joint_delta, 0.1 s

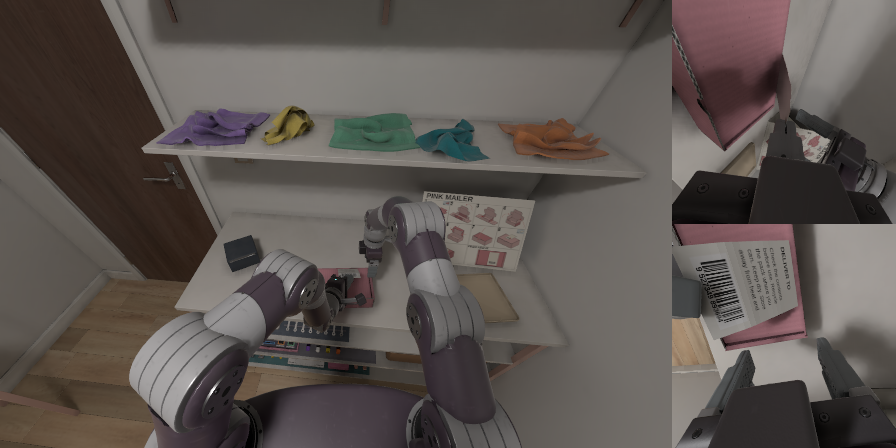R joints -6 59 1 78 0 43 -84, 558 -133 134, 0 0 -100, 100 1 0, 76. L joints -31 22 70 80 4 -55 102, 491 -51 145, 79 -41 -45, 50 0 87, 0. Torso joints 779. Base. Camera 26 -2 859, 72 -1 -70, -1 -100 0

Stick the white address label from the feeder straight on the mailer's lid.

L500516501488501495500499 B500500500
